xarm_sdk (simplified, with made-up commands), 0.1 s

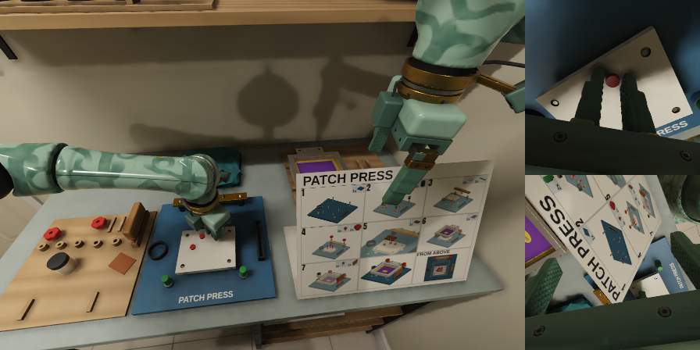R 396 -186 325, 0 0 -100, -99 17 0, 110. L 427 135 60, 0 0 -100, -61 -79 0, 18. Base. Camera 150 2 550, 71 1 -71, 2 -100 0
right.set_servo_cartesian([396.5, -185.9, 324.8, -179.8, -0.1, -99.7])
right.set_gripper_position(850)
left.set_servo_cartesian([427.4, 134.7, 60.4, -179.9, 0.1, -37.6])
left.set_gripper_position(139)
base.move(0.0, 0.0, 0.0)

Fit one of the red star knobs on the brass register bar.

right.set_servo_cartesian([396.4, -185.9, 324.7, -179.8, -0.1, -99.7])
left.set_servo_cartesian([426.8, 134.7, 61.9, -179.9, 0.1, -37.6])
left.set_gripper_position(209)
